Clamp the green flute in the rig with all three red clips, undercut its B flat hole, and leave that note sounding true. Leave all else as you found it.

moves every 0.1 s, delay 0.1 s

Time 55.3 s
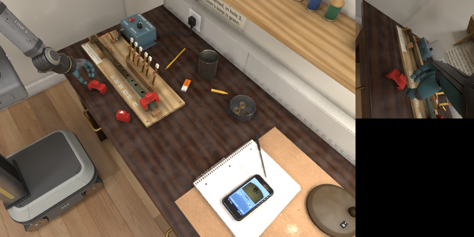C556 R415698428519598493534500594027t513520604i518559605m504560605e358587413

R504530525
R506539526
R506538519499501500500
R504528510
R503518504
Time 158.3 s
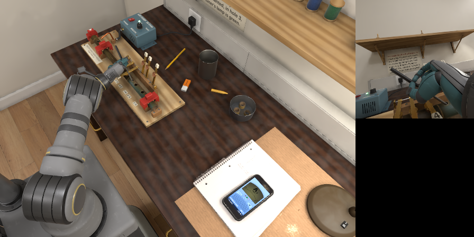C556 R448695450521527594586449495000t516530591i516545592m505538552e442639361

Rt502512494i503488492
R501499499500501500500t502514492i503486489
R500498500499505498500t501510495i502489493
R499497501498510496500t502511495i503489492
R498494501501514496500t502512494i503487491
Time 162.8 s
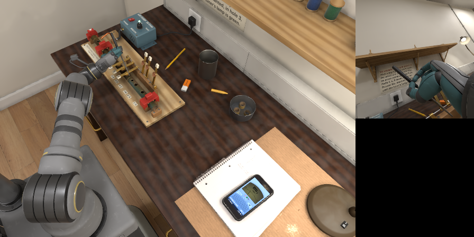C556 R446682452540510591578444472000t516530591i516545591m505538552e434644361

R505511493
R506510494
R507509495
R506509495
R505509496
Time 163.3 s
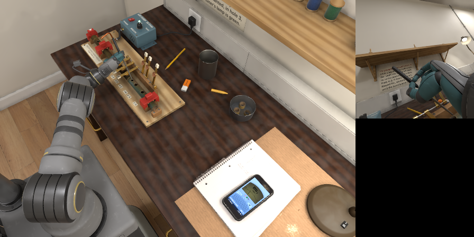C556 R448686450539510592578443473000t516530591i516545591m505538552e436645361

R503509496499500499500
R503510497497500499500t500508496
R503512497496497498500t500509495i502491494
R503512498496494498500t499511494i502490493
R502512499496490497500t500512493i503489492
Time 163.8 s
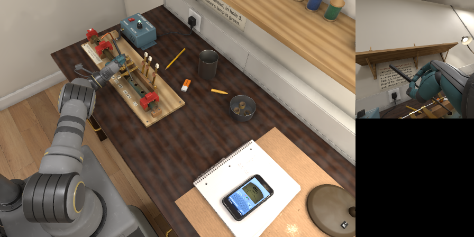C556 R448689449537512592577441476000t516530590i516544591m505538552e436646361

R502511500496488498500t500513493i502488492
R502511500496486498500t501514492i503487491
R502510500497485499500
R502509500497486500500
R501508501496488500500
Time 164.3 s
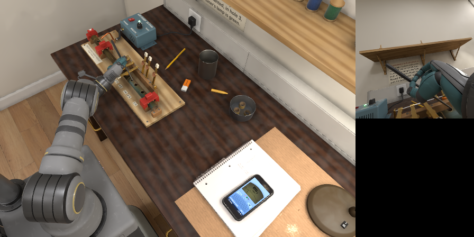C556 R448693450521515597578439492000t516532590i516543591m505538552e439643361

R501506501497492500500
hold
hold
hold
R502501498
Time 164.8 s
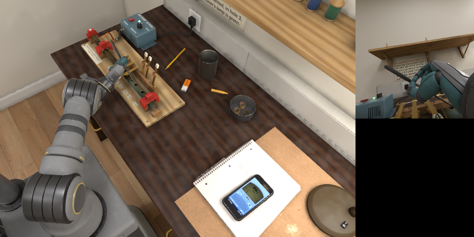C556 R447694451515517597579438499000t516532590i516544591m505538552e440642361

hold
hold
R502499498500504499500
R502498497500509498500
R501497497500513498500
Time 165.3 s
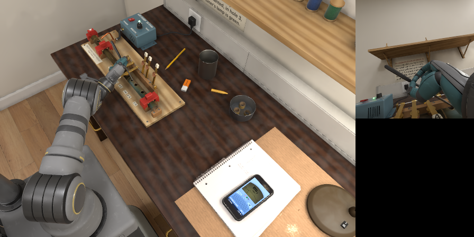C556 R448694450517517597578438497000t516532590i516544591m505538552e440642361

R500495498500515498500
R499491499502517499500
R498486501503517501500
R497482502505513502500t499509495i502491494
R496479504505508503500t498505497i501495497
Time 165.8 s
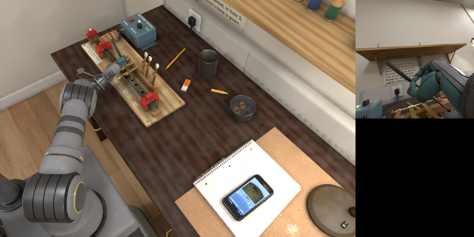C556 R448690450538514591575438479000t515532590i516544591m505538552e435647361

R497479504506504504500t499505497
R497478505506501504500
R497480505505500504500
R497483504504500503500
R498488503
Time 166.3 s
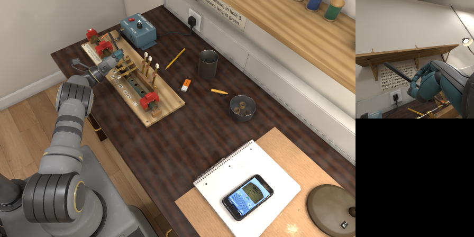C556 R446683452539511591577443474000t514532590i516544591m505538552e434645361

hold
hold
hold
R501499499
hold
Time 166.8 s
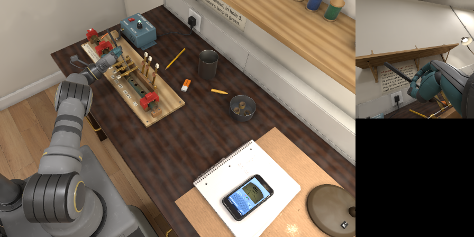C556 R446681453539510592578443473000t514532590i516544591m505538552e434644361

hold
R505488499499500501500
R510477496497500502500
R525469486493500505500
R541468474490500507500e542434488
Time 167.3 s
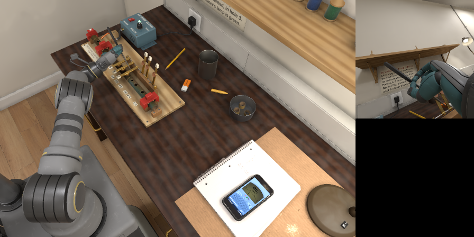C556 R448677452539513591579444474000t514532590i516544591m505538552e437638361

R554474464488500509500
R561481457487500509500t500507496i501493496
R563490454486500509500t501508495i502492495
R564496453486500509500t501510494i502491494
R565502453486501510500t501511493i502490492
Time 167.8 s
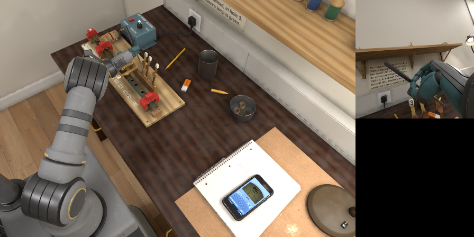C556 R471671436535533587585450485000t515532590i516544591m505538552e454614352

R565506453486501510500t502512492i503488491
R564510453486501510500t502513492
R564513453485501509500t502514492i503486491
R563515454485501509500
R563517455485501509500
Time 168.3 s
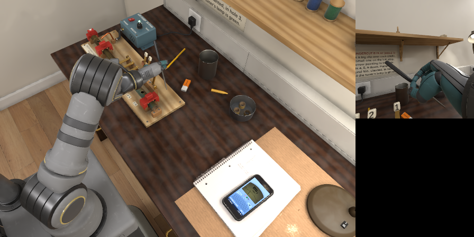C556 R495675419531553579591458492000t515532590i516543591m505538552e464601339

R562519455486502510500
R562521455486502510500t501513492i502488492
R562522455486502510500t502514491i503488491
R561523455486501509500t501513492
R561524455485501509500t502514491
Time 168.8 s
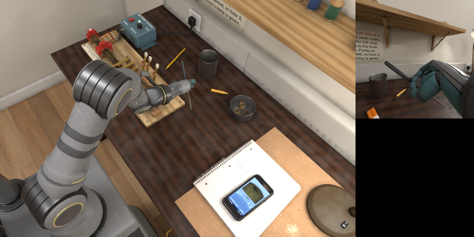C556 R515683405526568569595468497000t515532590i516543591m505538552e471597329

R561525456485501509500t501510494i502491494
R561526456485501509500t500507496i501494496
R560527457486502509500t501508495i502493495
R560528457486502509500t500507496i501494496
R559529457486502509500
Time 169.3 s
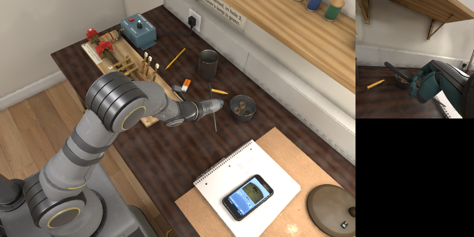C556 R540695387517583553598479500000t514532590i516543592m505538552e478599323

R560529457485502509500t501508495i502492495
R559529457485501509500t501510494i502491494
R559530457485502508500t501511493i502490493
R558530458486502508500t502513492i503489492
R556530460486502508500t502514491i503487491
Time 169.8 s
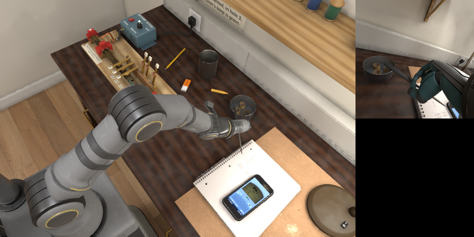C556 R562706371509593536600490501000t515532590i516543591m505538552e486607323

R552528464487501507500t502515491i503487490
R544523470489501506500
R534517477491501504500
R522511485
R513506491t501511494i502490494
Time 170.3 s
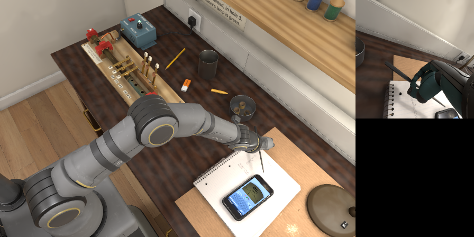C556 R575714361502597524600497501000t515532590i516544592m505538552e491620328

Rt500506496i501494496
R503501497499500500500
Rt501507496
hold
hold
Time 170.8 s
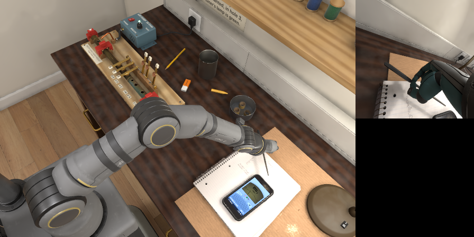C556 R577715360502597523600497500000t514532590i516544592m505538552e491622328

hold
hold
hold
R499500500
hold
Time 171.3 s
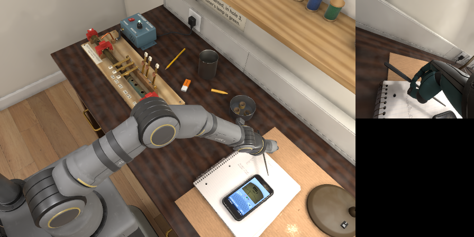C556 R577715360502597523600497500000t515532590i516544592m505538552e491622329

hold
hold
hold
R499510500499501500500
R499519501498501500500
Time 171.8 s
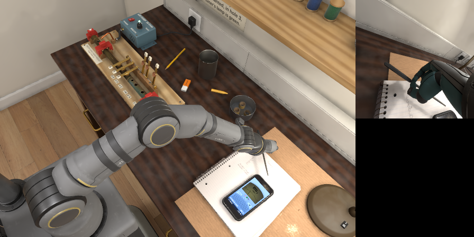C556 R577715360502597523600497500000t515532590i516544592m505538552e491622329

R499523501
R499519501
R499512500
hold
hold
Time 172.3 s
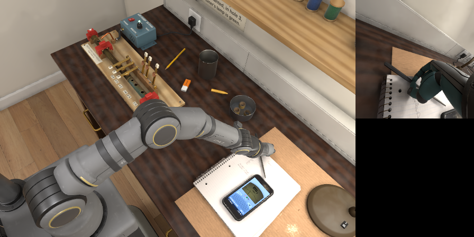C556 R576722361503598521600497500000t515532590i516544592m505538552e491627331

hold
hold
hold
hold
Rt501504498i501496498
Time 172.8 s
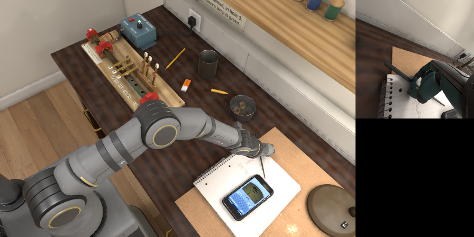C556 R576722361503598521600497500000t515532590i516544592m505538552e491627331

R501499500t500501500i500499500
R501498500t500499500i500501500
R500497500t500498500i500502500
R500491500499500500500t500497500i500503500
R499485501497500500500t500497500
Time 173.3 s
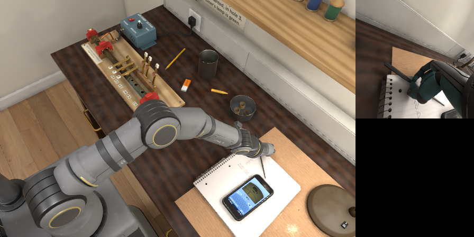C556 R576721361503598521600497500000t515529590i516546592m505538552e491626331

R497479506492499500500t500493500i499509500m500499504
R495476512487498500500t500495500m500498506
R494476514484497499500i499506500m500499507
R494479514485497499500m500500505
R496485510488498499500m500501504
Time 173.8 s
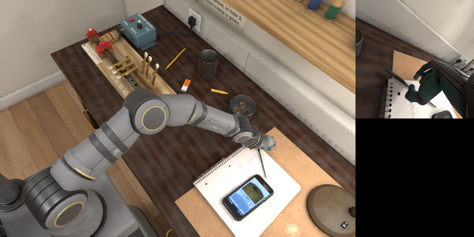C556 R575713364503600505600497503009t515524590i515554592m505536560e483626340

R497491507
R499495504m500500502
R499498502498500500500
hold
hold
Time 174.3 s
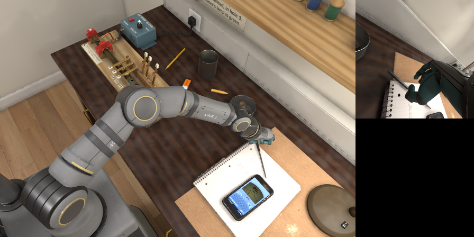C556 R574711365503600500600497504009t515524590i515555592m505536562e480627344

hold
hold
R504513500500498500500
R507526502500496500500
R507533502
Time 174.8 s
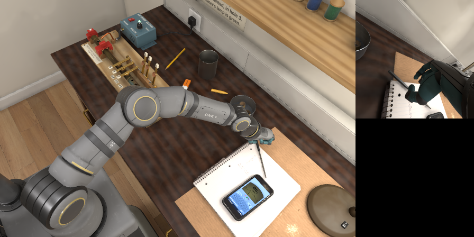C556 R575715365503600500600497506009t515524590i515555592m505536562e481629343

R505531501500497500500
R502522500
R501514500
hold
hold
